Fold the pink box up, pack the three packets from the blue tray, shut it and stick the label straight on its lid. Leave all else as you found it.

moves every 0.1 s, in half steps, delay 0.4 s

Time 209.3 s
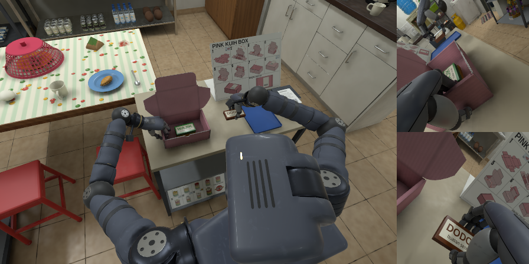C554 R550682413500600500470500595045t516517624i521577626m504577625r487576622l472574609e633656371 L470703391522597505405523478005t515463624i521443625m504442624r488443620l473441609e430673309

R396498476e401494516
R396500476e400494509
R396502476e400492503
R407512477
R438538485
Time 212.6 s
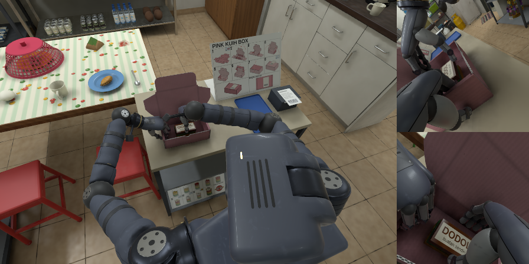C554 R495689401500600500471500596061t515509624i521585625m504585625r487585622l473587610e582662379 L470703391522597505405523478005t515463623i521443625m504442625r488443620l473441609e430672309

R487400528531496510500
R485400529526498508500
R481400526518498505500e480444500
R482414522511498504500e479446499
R483432515e480456496 Lt500491498m500500501
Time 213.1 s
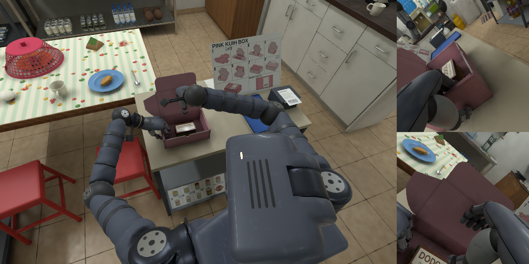C554 R493663407494598518469481593061t515509624i521585625m504585625r487585622l473587610e580648381 L470703391522597505405523478006t515463623i521443625m504442624r488443620l473441609e430672309

R489458510
Lm500502499
hold
R501502502
hold
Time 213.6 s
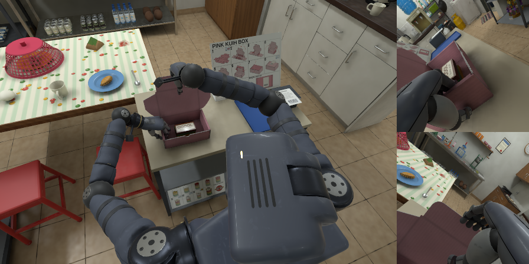C554 R488639413490595529469469590061t515509624i521585625m504585625r487585622l473587610e575634381 L470703391522597505405523478006t515463624i521443625m504442625r488443620l473441609e430672309

hold
hold
R501502502
Lt500491497m500501500
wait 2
R494502520t500506500i500495500m500495500r500495500l500496500 L500504500t500488496i499512496l500501500
R487502544 Lt501479491i499517493m500503498r501503499
R484504554i500495500m500495500r500495500 L500506500t502478490m500504498
R484504554t500504500i500495500m500495500r500495500l500497499 L500508500t502477490i500518492m500505498r501504499l500502499
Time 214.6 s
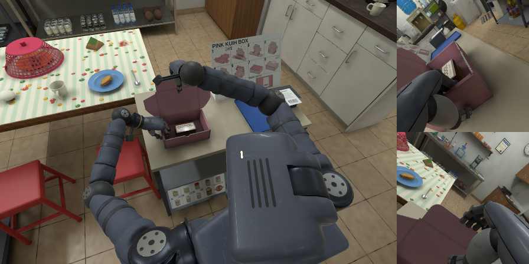C554 R488639413490595529469469590061t515509624i521585625m504585625r487585622l473587610e575634381 L470703391522597505405523478005t515463624i521443625m504442625r488443620l473441609e430672309

R485510549t500504500i500495500m500495500r500495500 Lt502478491m500504499
R489516543i500495500m500495500r500494500l500496500 L501508502
R493524528t500504500i500495500m500495500r500494500l500494500 Ll500501500
R495530513t500504500i500495500m500495500r500494500
R498532505t500504500i500495500m500495500r500494500l500495500
